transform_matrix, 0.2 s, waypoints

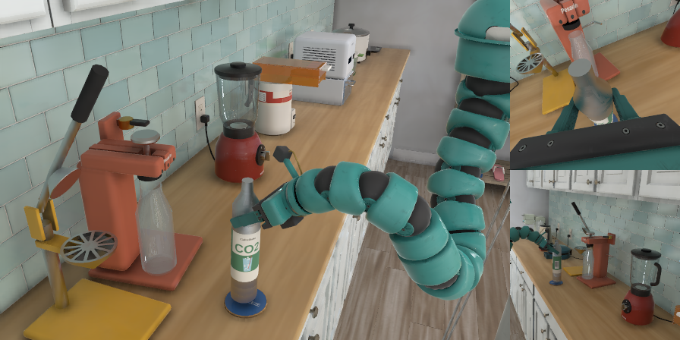R 611 -261 230, 45 -70 -56, -85 -53 -1, 57. Camera 908 447 712, -36 -82 -45, -92 40 0
matrix: 0.295 -0.845 0.445 0.611 -0.475 -0.534 -0.699 -0.261 0.829 -0.005 -0.559 0.230; gripper: 0.057

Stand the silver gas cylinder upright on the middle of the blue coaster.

matrix: 0.295 -0.845 0.445 0.610 -0.469 -0.534 -0.703 -0.259 0.832 -0.001 -0.554 0.226; gripper: 0.047
